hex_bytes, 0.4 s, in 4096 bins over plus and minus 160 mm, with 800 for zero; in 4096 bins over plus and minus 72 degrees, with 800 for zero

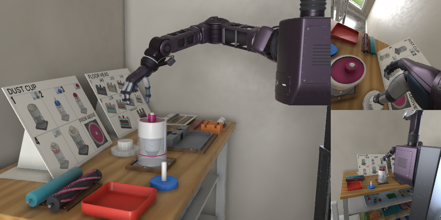R -91 180 1177, 0 100 0, -84 0 -54, 61, tips 13 3 104, 20 75 105, 6 76 105, -8 33 55, -18 33 50. Base. Camera 381, 0 18 98, 100 0 0

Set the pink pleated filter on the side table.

B7F7BA7D17F780597A402800800800800800800800800800800800800800800800800800800
